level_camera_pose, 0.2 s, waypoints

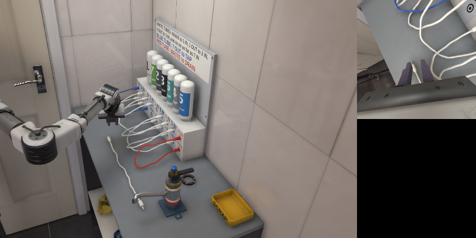R -263 760 1186, -8 88 46, 98 -1 18, 23. Base. Camera 856, 2 52 85, 100 -5 0
R434690546492588546598499518023 B500500500

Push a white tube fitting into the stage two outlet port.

R430699543480589542590500543023
